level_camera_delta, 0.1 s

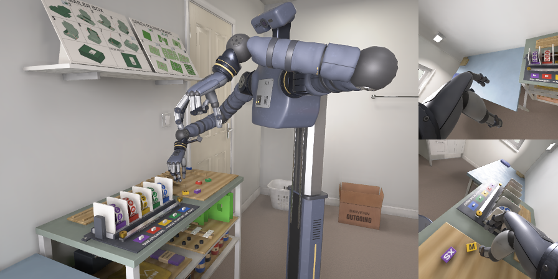R -137 397 1305, 13 99 -5, -36 0 -93, 40, tips 15 19 124, 24 74 125, 6 75 125, -10 40 67, -21 39 60. L -24 77 738, 0 100 0, 96 0 29, 90, tips 15 6 124, 24 -99 125, 7 -99 125, -10 -40 66, -21 -39 60. Base. Camera 492, 0 16 99, 100 0 0

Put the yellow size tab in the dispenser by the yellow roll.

R507510504501471507501t500499500i500500500r500500499l500500500 L500500500500500500499t500500500i500500500m500500500r500500500l500500500 B500500500
